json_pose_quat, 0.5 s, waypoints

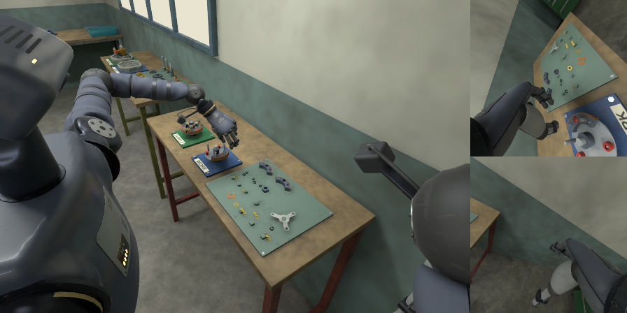R 505 -276 357, 0 0 -100, 100 0 0, 96, tips 15 -12 123, 21 106 124, 4 106 125, -13 107 122, -28 104 102. L 462 472 115, 32 17 -93, -49 87 0, 34, tips 15 -21 124, 24 -70 125, 6 -70 125, -10 -40 63, -21 -40 57. Base. Camera 234 -338 672, 24 77 -60, 95 -30 0
{"right": {"position": [0.505, -0.276, 0.357], "rotation": [0.000, 0.707, 0.707, 0.000], "gripper": 0.096, "thumb": [0.015, -0.012, 0.123], "index": [0.021, 0.106, 0.124], "middle": [0.004, 0.106, 0.125], "ring": [-0.013, 0.107, 0.122], "little": [-0.028, 0.104, 0.102]}, "left": {"position": [0.462, 0.472, 0.115], "rotation": [0.178, -0.247, 0.951, 0.045], "gripper": 0.034, "thumb": [0.015, -0.021, 0.124], "index": [0.024, -0.070, 0.125], "middle": [0.006, -0.070, 0.125], "ring": [-0.010, -0.040, 0.063], "little": [-0.021, -0.040, 0.057]}, "base": [0.000, 0.000, 0.000]}

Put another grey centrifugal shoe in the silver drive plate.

{"right": {"position": [0.505, -0.275, 0.356]}, "left": {"position": [0.526, 0.441, 0.103], "rotation": [0.082, -0.541, 0.835, 0.052], "gripper": 0.032, "thumb": [0.015, -0.023, 0.124], "ring": [-0.010, -0.040, 0.065], "little": [-0.021, -0.040, 0.059]}}
